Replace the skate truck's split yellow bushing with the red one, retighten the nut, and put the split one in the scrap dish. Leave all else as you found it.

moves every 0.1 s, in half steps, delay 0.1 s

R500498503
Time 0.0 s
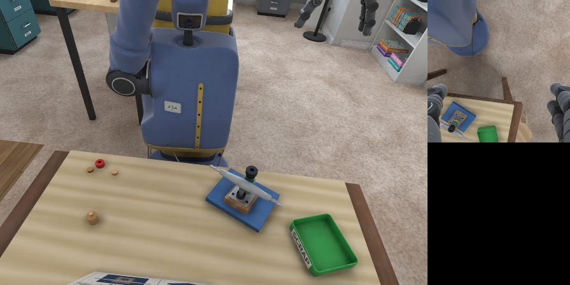C544 R584557435500600500600500500152t500408677i515590678m485590678e470506456

hold
R500498503500504500500
R500500503503508500500
R499500504504514498500
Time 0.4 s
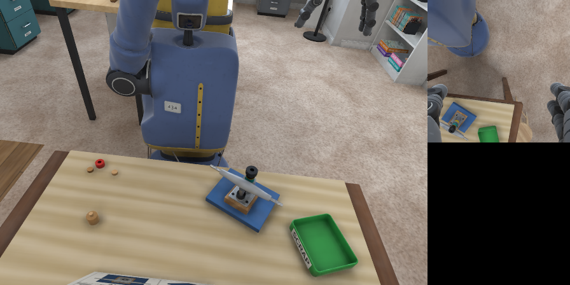C544 R584557435500600500600500498152t500408677i515590678m485590678e470506455

R500500506507520498500
R502498507508526497500
R503498505510532498500
R503498505513538498500
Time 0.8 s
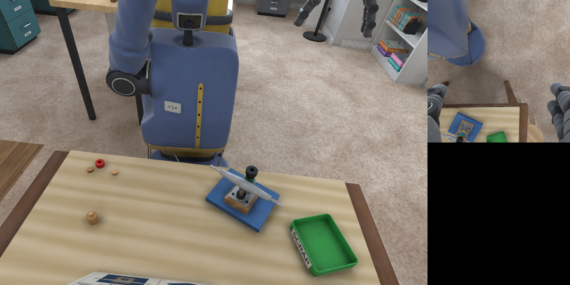C544 R585558436502600505598499482152t500408677i515590678m485590678e468506454

R506500505514542496500
R506500505514548496500
R507500504515552497500
R507500498517556499500e463494481
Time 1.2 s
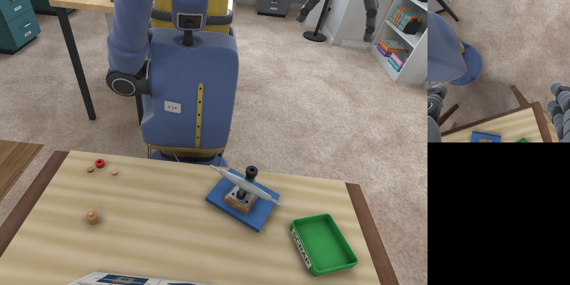C544 R586558437507599514587501451152t500408677i515590678m485590678e464505451

R509500492520560499500
R508500488520566499500
R509504484518568500500
R507504480518572500500
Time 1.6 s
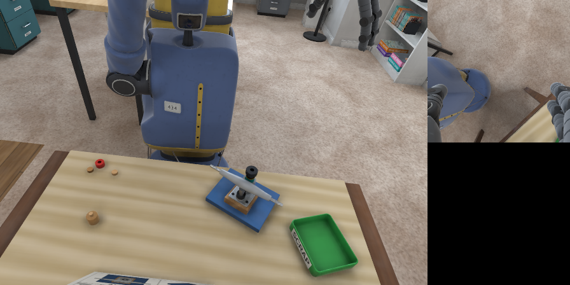C544 R588558435515596523556511418152t500408677i515590678m485590678e457505446

R507506474520574501500e453496481
R502508467521576503500e450498475
R498512459520576504500e451498477
R495514454519578506500e452498479
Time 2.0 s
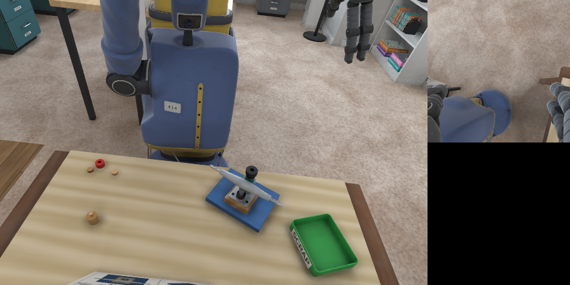C544 R590560428527593527506526404152t500408677i515590678m485590678e448505441

R491518450519580506500e453500481
R485520444517580504500e452502482
R479524439516580506500e452504482
R473526437516580506500e453504481
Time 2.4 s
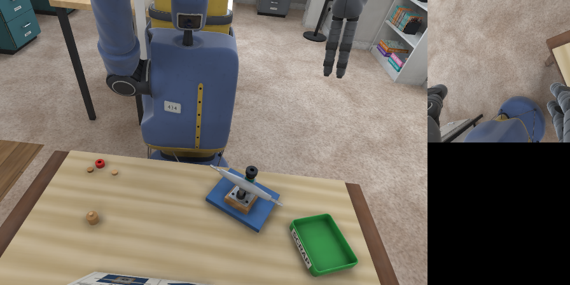C544 R587564416537590522452539421152t500408677i515590678m485590678e439505436

R466528436515578507500e455504482
R458530435512576508500e456504483
R453532435512574508500e459504483
R447532436510572506500e461506484
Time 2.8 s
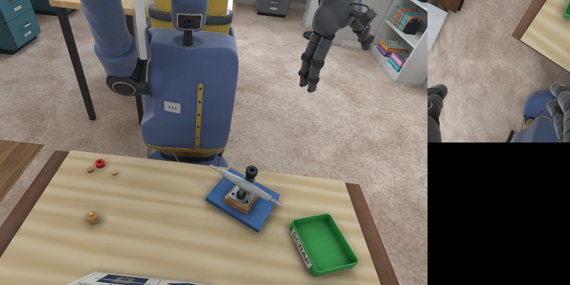C544 R580571402542590510417543465152t500408677i515590678m485590678e429507430

R443532438509570508500e462506486
R440530441506566508500e468506488
R439530445505562507500e469506489
R437528451505558507500e471506491
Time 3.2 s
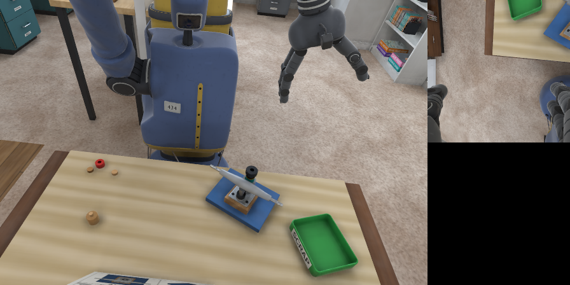C544 R567578388541591497410541512152t500408677i515590678m485590678e420508426

R436526455502554507500e474506491
R437524459502550507500e478506492
R442520463500544506500e481506494
R445518469499540507500e484504494
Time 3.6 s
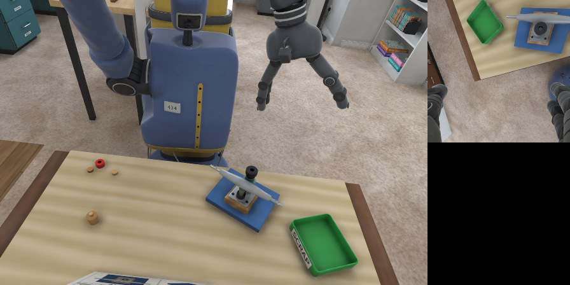C544 R553584378535593486420537547152t500408677i515590678m485590678e413510423

R451514477498534506500e488502495
R459512480499530504500e488502495
R466508484499524504500e491504498
R474506488499518504500e494502498
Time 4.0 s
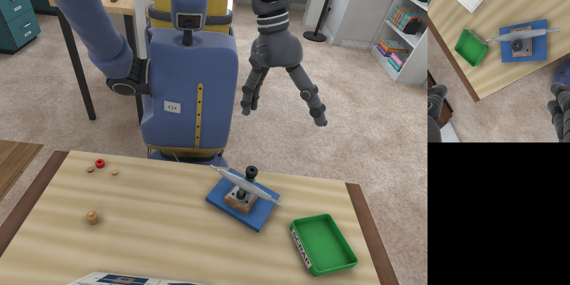C544 R542587372528593478433536565152t500408677i515590678m485590678e409512421

R482504493499512504500e497502497
R490502496499508502500e498500499
hold
hold
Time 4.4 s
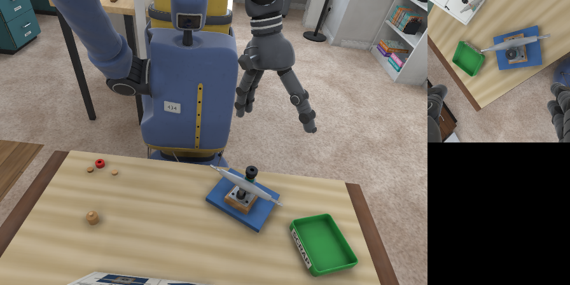C544 R538588370525594475438535570152t500408677i515590678m485590678e408512420

hold
hold
hold
R502496504
hold
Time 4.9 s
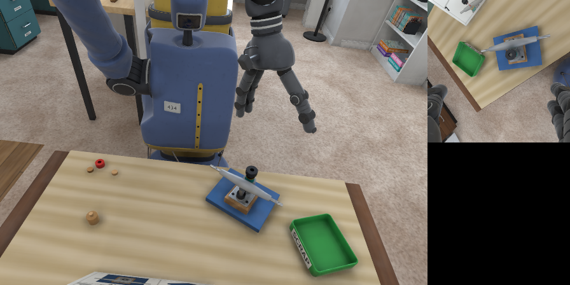C544 R538588370525594475438535570152t500408677i515590678m485590678e408512421

R503498503
hold
hold
R498506496504516498500t500503500i500497500m500497500
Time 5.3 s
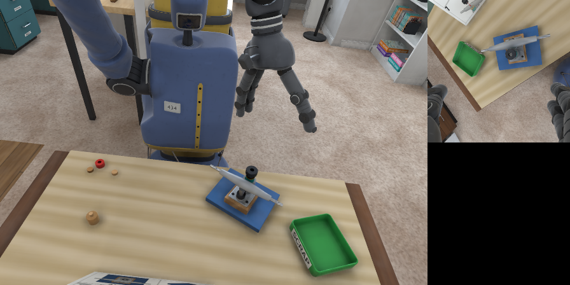C544 R539588370525594475438535570152t500408677i515590678m485590678e408512421

R495516490511534496500t500512500i500489500m500489500
R492522485518556492500i500488500m500488500
R492524482523576488500t500510499i500489499m500489499
R492520485526586488500t500508499i500490499m500490499e511524457
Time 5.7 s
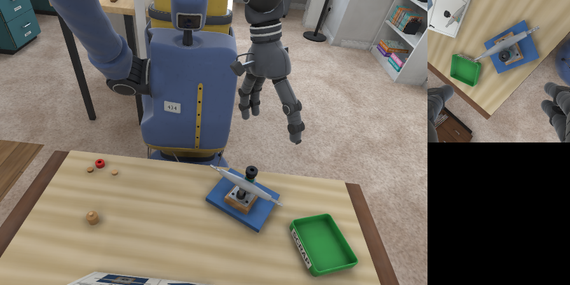C544 R537591368523595477464530588137t500419677i515579679m485579679e408514416

R495518488526588488500t500507500i500489500m500489500e517522462
R495514490525590490500t500506500i500488500m500488500e519520463
R495514490525592492500t500506500i500487500m500488500e521520463
R497512492524592494500t500507500i500488500m500488500e525506487
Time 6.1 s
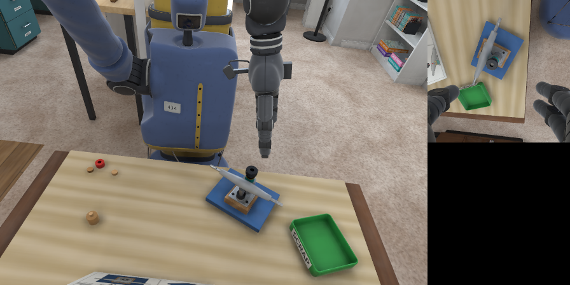C544 R535595365518597482529512595114t500428677i515565678m485565678e411519408

R499512492521590494500t500508500i500488500m500488500e524500497
R500508494518590494500t500509500i500488500m500488500e525492508
R497512492518592497500t500509500i500488500m500488500e523494507
R497512492518592497500t500509500i500488500m500488500e526492512
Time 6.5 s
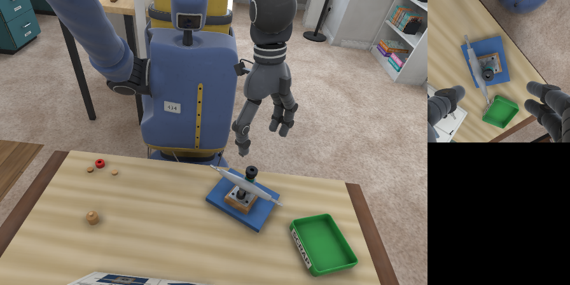C544 R534598363513598487582497557090t500438677i515550678m485551678e415519406

R497512492517592499500t500509500i500488500m500488500e526498501
R498512493514594499500t500509500i500488500m500488500e527496502
R498514493513594500500t500511500i500488500m500488500e527494505
R497516492511594502500t500512500i500495500m500495500e527498502
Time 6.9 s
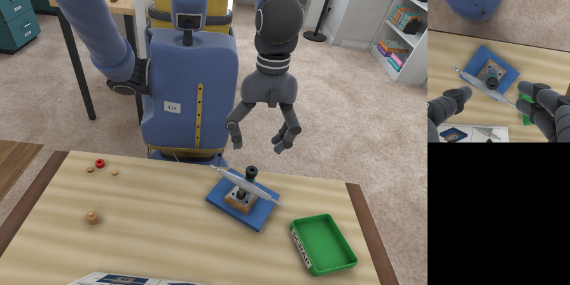C544 R533601361507599493599492492065t500449677i515536678m485537678e421518408

R495516490510592504500t500512500i500495500m500495500e525502498
R494522489510592504500t500512500e525506490
R496526489509586505500t500504500i500499500m500499500e523508488
R497528492506570505500t500508498i500492498m500492498e519506493
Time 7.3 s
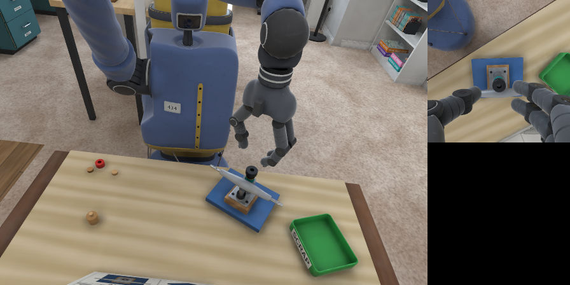C544 R531606359502600498572497431045t500463677i515530678m485530678e426518408

R498526496505550504500t500504500i500499500m500499500e512508489
R500514500502526501500t500507498i500495499m500495499e503508487
Rt500515496i500490498m500490498
Rt500501501i500503501m500502501
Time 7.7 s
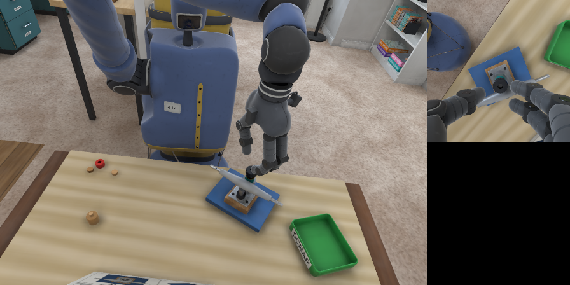C544 R531610357500600500548500412034t500470675i515526677m485526677e428519406

hold
R503500503500500500500
R503514503500510500500
R502530504499518502500i500501500
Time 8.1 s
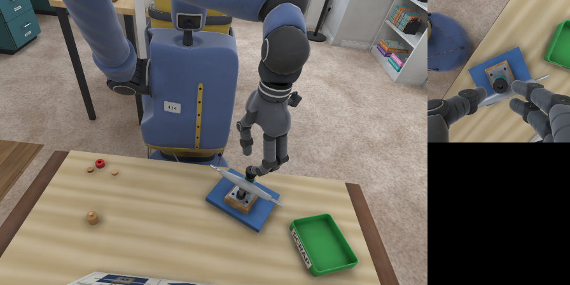C544 R531611358500600500547500412036t500470677i515529678m485528678e428519406

R500536503499514502500m500501500
R500532503
R502524501
R502516501
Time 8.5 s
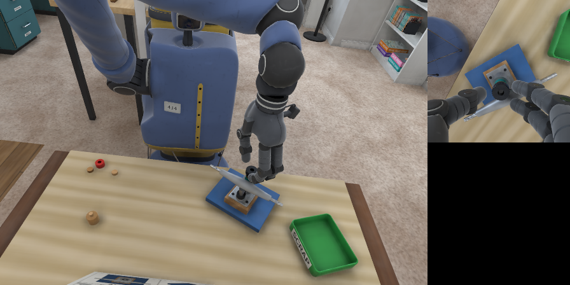C544 R531618358499600500540500408037t500470677i515529678m485529678e427523400

R503508503
hold
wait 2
R502500501t500509500i500491500m500491500
R502500501500502500500t500512500i500488500m500487500
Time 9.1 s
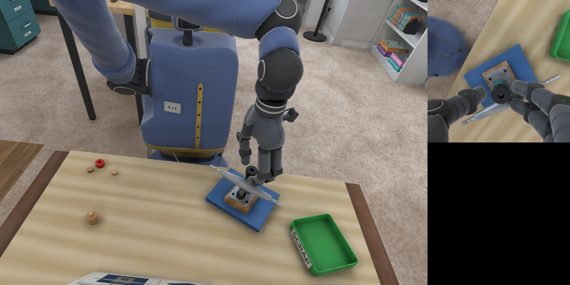C544 R531620358499600500540500408037t500470677i515529678m485529678e427524399

Rt500502499i500499499m500498499
Rt500505498i500496498m500496498
Rt500507497i500494498m500495498
R502498501500502500500t500510497i500492498m500492498
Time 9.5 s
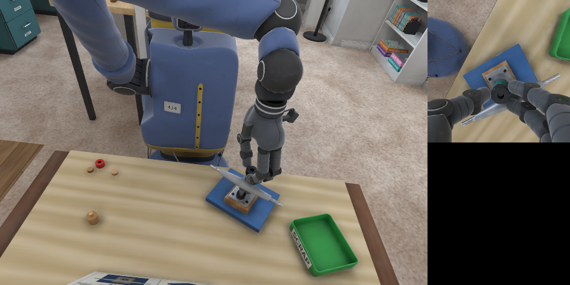C544 R531620358499600500539500408022t500478676i515523677m485521677e427525398

hold
R502498501500500500500
R500498503500486500500t500509497i500493498e502494507
R500498503500466500500
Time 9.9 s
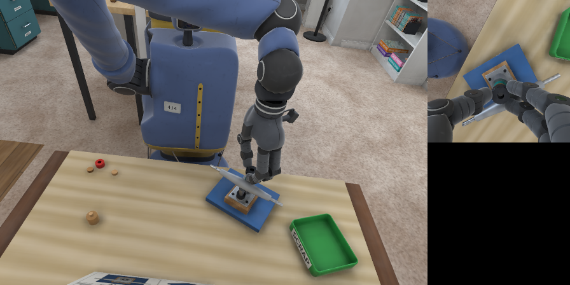C544 R531620358500600500540500408019t500479676i515521677m485520677e426525398

R502498501500436500500t500508497i500494498
R500498500500408500500t500505498i500495499m500496499e508478531
R500498500500396500500e510472540
R500498500501394498500t500507498i500494499m500495499
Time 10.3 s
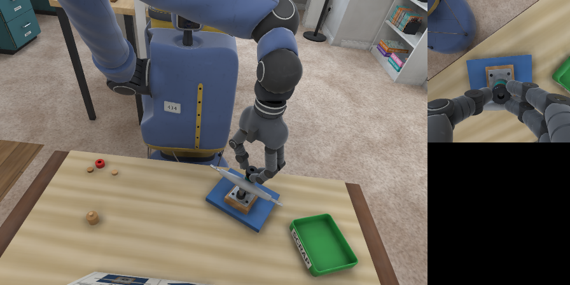C544 R531620357499600500580500440018t500480676i515521677m485520677e427521403

R501498498501392498500t500508497i500493498m500494498e511476539
R501498498501392498500
R501498498500392500500e519476545
R501498498500390500500
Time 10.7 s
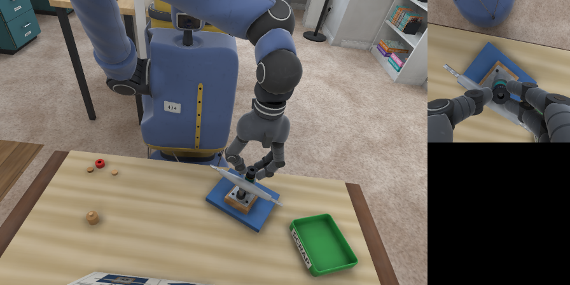C544 R531620357500600500599500514018t500480676i515520678m485519677e430516412

R503498500498390499500e522476545
R503498500501388498500
R503498500501388498500e525480545
R504498501501388498500
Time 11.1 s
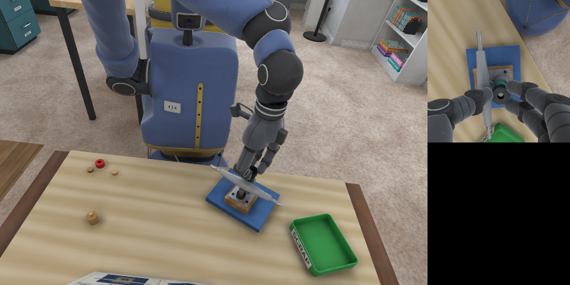C544 R531620356499600501558500582017t500480676i515520677m485519677e435510422

R504498501498388499500
R504498501498388499500e529486543
R503498503500388497500
R503498503501388498500e533488542
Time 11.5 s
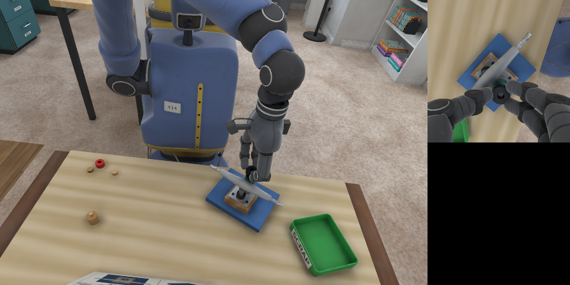C544 R532620356499600500480500598017t500480675i515520677m485519677e441507432

R503498503501388498500
R503498505501388498500
R502498504501388498500e536494541
R502498504500388497500
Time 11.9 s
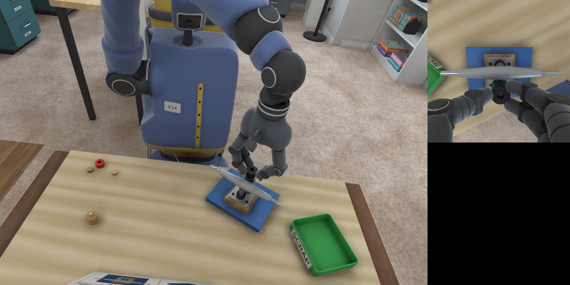C544 R532620356499600501415499552017t500480676i515520677m485519677e448505441

R500498506500388497500
R500498506501390498500
R500498506500394500500
R499498504500398500500e514500512
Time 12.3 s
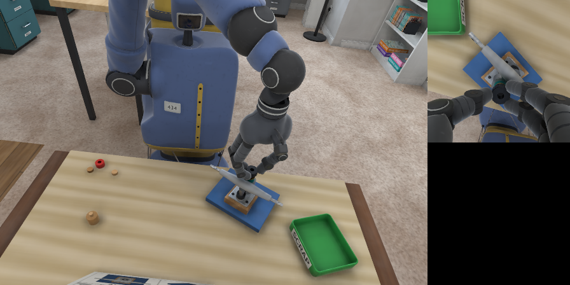C544 R532620357499600500403499474017t500479676i515520677m485519677e456504449

R499498504501402498500e495500496
R497498503501402498500e491500492
R499498504501412498500e494500495
R500498503500446500500
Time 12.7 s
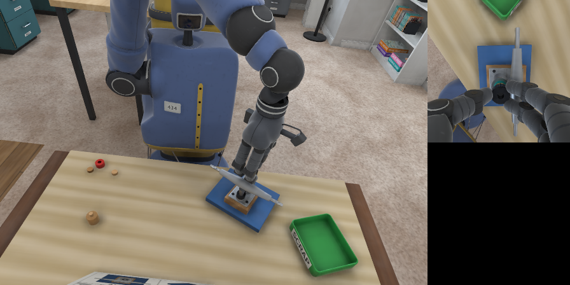C544 R532620358499600500445499417017t500480676i515520677m485519677e457504451

hold
R500498503
hold
Rt500506499i500495499m500496499
R500498503500502500500t500502500i500499500m500499500e487500484
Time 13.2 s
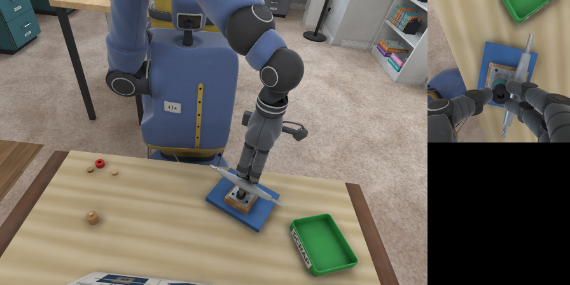C544 R532620358499600500458499409017t500480676i515520677m485519677e457504452

R502498501500506500500t500499500i500501500m500501500e480500477
R502500501500516500500t500498500i500502500m500502500e475502471
R502500501500532500500t500497500i500503500m500503500e466504463
R504500501500556500500
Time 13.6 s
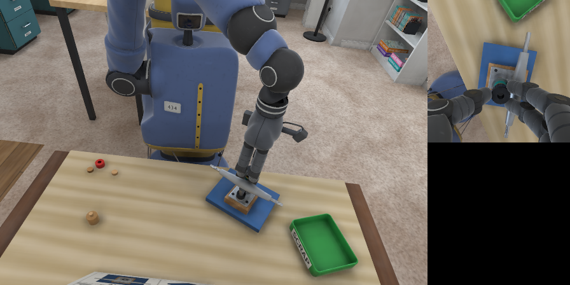C544 R532620358500600500451500413021t500478676i515522678m485521677e454503449

R503500500499578502500i500502500e467508456
R503498500499594502500t500499499
R503498500499604502500
R503496500499608502500t500499500m500501500
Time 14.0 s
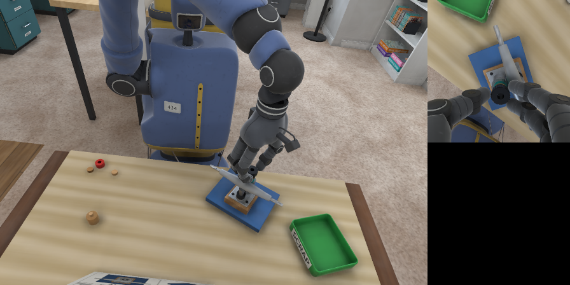C544 R532620357500600500411500455025t500476676i515524678m485523678e446505440

R503498500499608502500t500498501i500501500m500502500e480512456
R503498500499608502500
R503500500499608502500
R501500498500608503500t500499500m500501500
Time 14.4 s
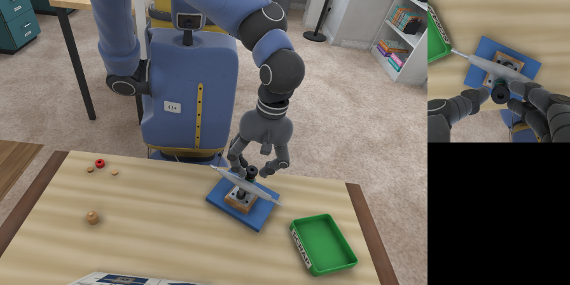C544 R532620357500600500405500532028t500474676i515525678m485525678e439507430

R500498497500608503500e482520453
R501498498499608502500
R502498501499608502500
R499498502499608502500e484524454
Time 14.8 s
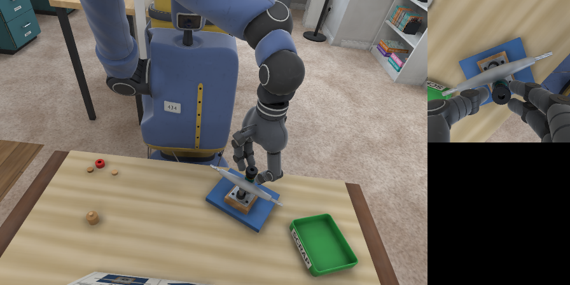C544 R532620356500600500456500590029t500473676i515525678m485525678e434511420

R499500502500608503500
R500498503500608503500e490526457
R500498503499608502500
R500498503499610502500e488526458
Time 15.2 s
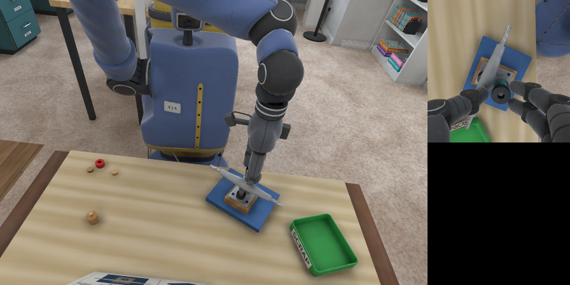C544 R531620356500600500534500594030t500473676i515525678m485525678e430517410

R499500504502608501500
R500498503502602501500e497518473
R500498503499594502500
R502498507499590502500e498518475
